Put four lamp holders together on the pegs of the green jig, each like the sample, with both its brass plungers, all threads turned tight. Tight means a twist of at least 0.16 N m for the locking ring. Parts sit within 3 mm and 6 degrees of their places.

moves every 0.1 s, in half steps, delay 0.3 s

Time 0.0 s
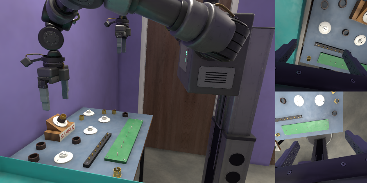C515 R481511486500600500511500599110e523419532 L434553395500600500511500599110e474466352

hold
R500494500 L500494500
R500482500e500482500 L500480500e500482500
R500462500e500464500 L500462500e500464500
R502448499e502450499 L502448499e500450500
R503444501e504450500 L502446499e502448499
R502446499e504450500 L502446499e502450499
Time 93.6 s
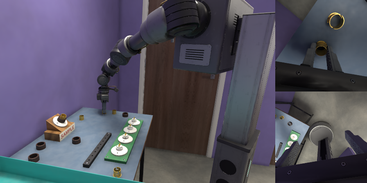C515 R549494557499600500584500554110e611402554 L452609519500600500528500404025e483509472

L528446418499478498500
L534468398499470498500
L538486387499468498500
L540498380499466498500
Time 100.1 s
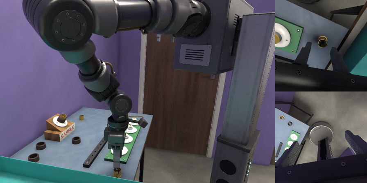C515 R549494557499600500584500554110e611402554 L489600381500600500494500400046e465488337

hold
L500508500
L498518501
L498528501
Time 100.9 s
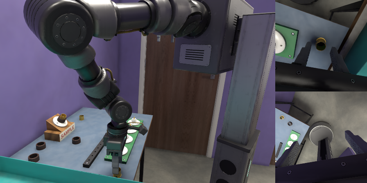C515 R549494557499600500584500554110e611402554 L489605380500600500489500401046e465490338

L499508503503500501460
L501504502500500500460
L500500500500500500460
L500500500500500500469
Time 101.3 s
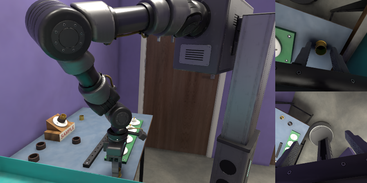C515 R549494557499600500584500554110e611402554 L489609380500600500489500401046e463494341

hold
hold
L500496500
L501484502
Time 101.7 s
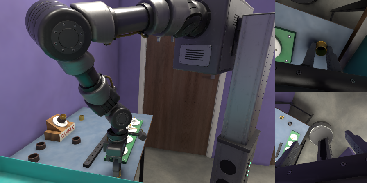C515 R549494557499600500584500554110e611402554 L489610380500600500489500401025e463494341

L501466506500496500500
L502440521500484500500
L502424540500468500500
L505432567500448500500
L506454585500434500500
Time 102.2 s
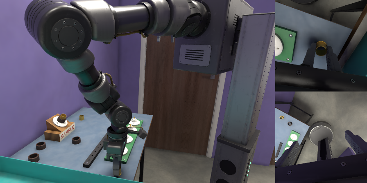C515 R549494557500600500584500554110e611402554 L489607381500600500490500400025e464492340

L505474598498426501500
L503490603497422499500e429552644
L503498608497418499500e434544664
L506500611498414501500e444536672
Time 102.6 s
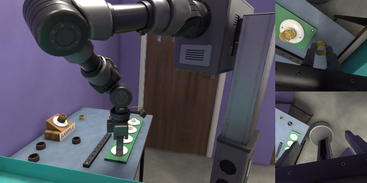C515 R549494556499600500584500554110e611402554 L490594392500600501521501402025e460492345

L509500612498412501500e458524671
L509502612500412500500e475514659
L507506602500418500500
L505512576500438500500
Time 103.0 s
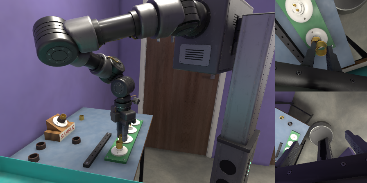C515 R549494557500600500584500554110e611402554 L491593412500600500568500427025e448501374

L504518550500460500500
L503514523500480500500
hold
L500500500
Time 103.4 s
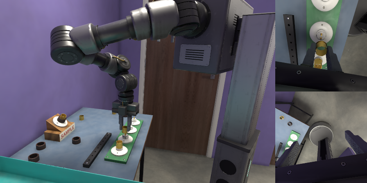C515 R549494557500600500584500554110e611402554 L492594432500600500596500472025e444503400

hold
hold
L500502500
L500506500
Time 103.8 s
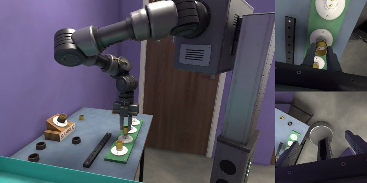C515 R549494557499600500584500554110e611402554 L492596434500600500598500480025e445505403

L500510500
L500512500
L500512500
L500512500
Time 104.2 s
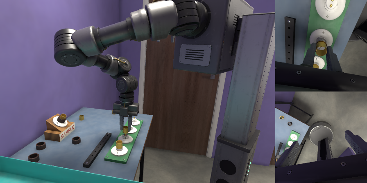C515 R549494557499600500584500554110e611402554 L492596435500600499598500480025e445505403

L500512500
L500512500
L500512500
L500510500
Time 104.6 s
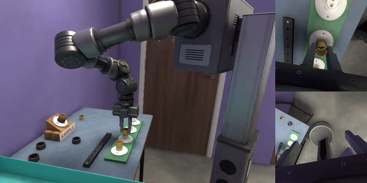C515 R549494557499600500584500554110e611402554 L492599435500600499598500480025e445507403

hold
L500500500
hold
hold
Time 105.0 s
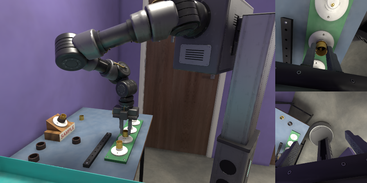C515 R549494557499600500584500554110e611402554 L492601435500600500598500480025e446508402

hold
hold
hold
L502500499500500500513
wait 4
L500490500
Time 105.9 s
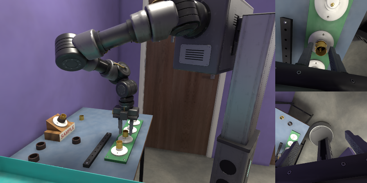C515 R549494557499600500584500554110e611402554 L493601435500600500598500480038e446508402

L500474500
L493462505500498500500
L484460513500498500508
L463470531500498500500
L440484552500498500500
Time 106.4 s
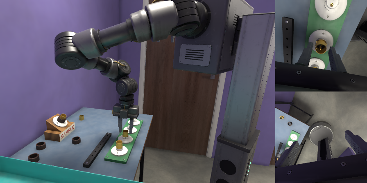C515 R549494557500600500584500554110e611402554 L493598434500600500598500480038e446507402

L420496567500496500500
L407500577500494500500
L402500581e494472527
L400498582501496502500
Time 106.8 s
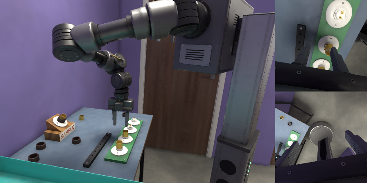C515 R549494557499600500584500554110e611402554 L484593442500600500598500482046e444501403

L402498581501494502500
L404498581
L402500580500494500500
L402500581
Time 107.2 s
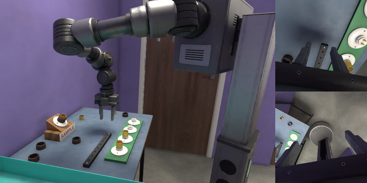C515 R549494557499600500584500554110e611402554 L465593457500600500599500485046e443496408

L402500581501494502500e515492576
L402500581e522494591
L405512578501494502500e534506599
L415530571e548522612
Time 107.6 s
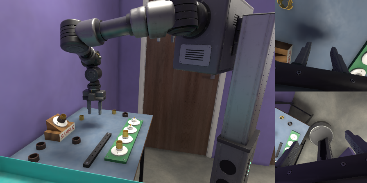C515 R549494557499600500584500554110e611402554 L446593473501600499599499489046e444495419

L431540558501496502500e558534610
L450536541
L471524523
L488514507
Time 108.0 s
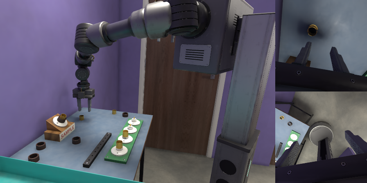C515 R549494557499600500584500554110e611402554 L428597488501600500600499492046e451496438

hold
hold
hold
L500502500
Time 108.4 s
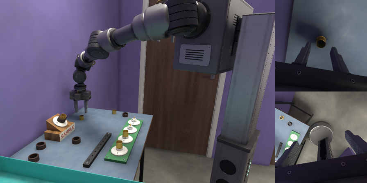C515 R549494557499600500584500554110e611402554 L423601493500600500600500493046e460502452

hold
L503504501
L500512500
L500524500
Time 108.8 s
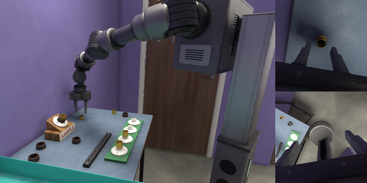C515 R549494557500600500584500554110e611402554 L423601493500600500600500493046e460502452

L500534500
L501534502
L501530502
L499520503
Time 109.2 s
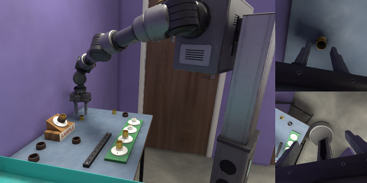C515 R549494557499600500584500554110e611402554 L423604493500600500600500492046e462505453

L500512500
L500504500500500500460
L500502500500500500460
L500502500500500500460
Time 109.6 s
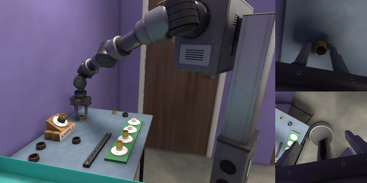C515 R549494557499600500584500554110e611402554 L423609493500600500600500492046e469512458

hold
L500500500500500500468
hold
L500492500
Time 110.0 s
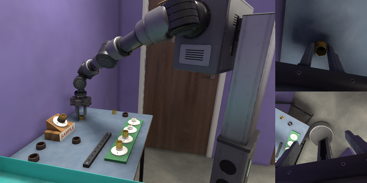C515 R549494557499600500584500554110e611402554 L423610493500600500600500493026e469512458

L501478497
L508464492
L518450490
L526440489
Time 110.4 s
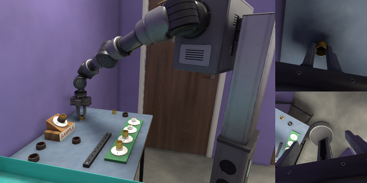C515 R549494557499600500584500554110e611402554 L423609493500600500600500492025e469512458

L533442486500502500500e440446428
L558454473499504498500
L584464462499504498500
L604476453499504498500
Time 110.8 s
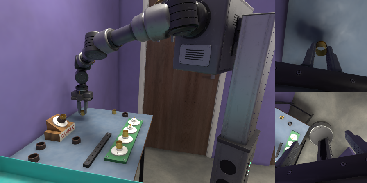C515 R549494557500600500584500554110e611402554 L427600491500600500600500492025e457503447

L612490447499506498500
L617500443499506498500e484508444
L619502442499506498500e490510456
L620502444499504498500e495512469
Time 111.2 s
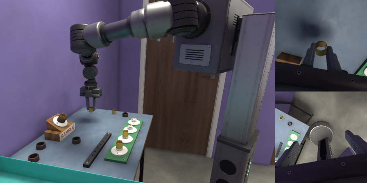C515 R549494557499600500584500554110e611402554 L443593484499600500599501490025e448497431

L620504444499504498500e499506487
L621504443499506498500e502500504
L618502445499506498500e503498518
L612502447498506496500e510500533
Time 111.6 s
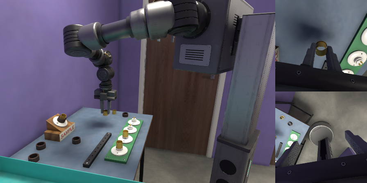C515 R549494557500600500584500554110e611402554 L465593473499600501599501486025e446499422

L605506450e515510539
L581512461497504499500
L554520474
L527518486
